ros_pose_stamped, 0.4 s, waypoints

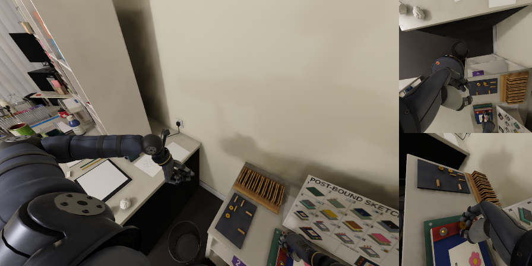R 408 -225 61, 0 0 -100, 74 67 0, 14, tips 11 31 125, 24 63 126, 6 57 125, -10 41 60, -21 41 54. L 388 235 305, 33 -81 -49, 19 -45 87, 17, tips 15 -31 125, 24 -62 126, 6 -63 125, -10 -40 66, -21 -39 60. Base. Camera 125 41 810, 67 37 -64, 48 -88 0
right_pose: {position: {x: 0.4079, y: -0.2246, z: 0.0615}, orientation: {x: -0.408, y: -0.913, z: 0.001, w: 0.001}}
right_gripper: {position: 0.0135}
right_thumb: {thumb_x: 0.0113, thumb_y: 0.0315, thumb_z: 0.1246}
right_index: {index_x: 0.0241, index_y: 0.0625, index_z: 0.1258}
right_middle: {middle_x: 0.0056, middle_y: 0.0574, middle_z: 0.1253}
right_ring: {ring_x: -0.0098, ring_y: 0.0414, ring_z: 0.0598}
right_little: {little_x: -0.0213, little_y: 0.0407, little_z: 0.0542}
left_pose: {position: {x: 0.3881, y: 0.2349, z: 0.3047}, orientation: {x: 0.846, y: 0.167, z: 0.098, w: 0.496}}
left_gripper: {position: 0.0166}
left_thumb: {thumb_x: 0.0148, thumb_y: -0.0309, thumb_z: 0.1246}
left_index: {index_x: 0.0240, index_y: -0.0623, index_z: 0.1256}
left_middle: {middle_x: 0.0064, middle_y: -0.0627, middle_z: 0.1250}
left_ring: {ring_x: -0.0095, ring_y: -0.0403, ring_z: 0.0663}
left_little: {little_x: -0.0210, little_y: -0.0388, little_z: 0.0599}
base: {forward: 0.0000, left: 0.0000, turn_left: 0.000}

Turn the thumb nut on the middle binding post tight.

right_pose: {position: {x: 0.4055, y: -0.2222, z: 0.0608}, orientation: {x: -0.588, y: -0.809, z: 0.003, w: -0.001}}
right_gripper: {position: 0.0000}
right_thumb: {thumb_x: 0.0137, thumb_y: 0.0351, thumb_z: 0.1237}
right_index: {index_x: 0.0239, index_y: 0.0609, index_z: 0.1250}
right_middle: {middle_x: 0.0059, middle_y: 0.0554, middle_z: 0.1246}
right_ring: {ring_x: -0.0099, ring_y: 0.0413, ring_z: 0.0611}
right_little: {little_x: -0.0208, little_y: 0.0400, little_z: 0.0557}
left_pose: {position: {x: 0.3882, y: 0.2352, z: 0.3047}, orientation: {x: 0.846, y: 0.167, z: 0.098, w: 0.497}}
left_gripper: {position: 0.0165}
left_thumb: {thumb_x: 0.0155, thumb_y: -0.0315, thumb_z: 0.1238}
left_index: {index_x: 0.0240, index_y: -0.0622, index_z: 0.1256}
left_middle: {middle_x: 0.0064, middle_y: -0.0637, middle_z: 0.1250}
left_ring: {ring_x: -0.0095, ring_y: -0.0404, ring_z: 0.0664}
left_little: {little_x: -0.0208, little_y: -0.0388, little_z: 0.0599}
base: {forward: 0.0001, left: 0.0000, turn_left: 0.000}
